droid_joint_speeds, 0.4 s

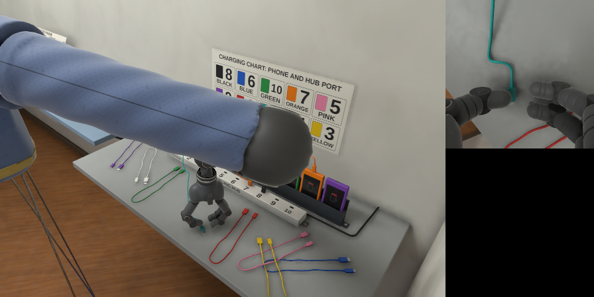R joints 71 59 -106 116 -67 -21 171, 530 -357 868, -5 -1 -100, 90 -44 -4, 21, tips 0 -22 159, 15 21 160, -15 21 160. Torso joints 913. Base. Camera 39 -950 1661, 58 61 -54, 73 -69 1

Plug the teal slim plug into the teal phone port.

[-0.03, -0.01, 0.00, -0.01, 0.03, -0.02, -0.01, 0.87, 0.000, 0.000, 0.000, 0.000, 0.000, 0.000, 0.000, 0.000, 0.000, 0.000, 0.000, 0.000, 0.000]
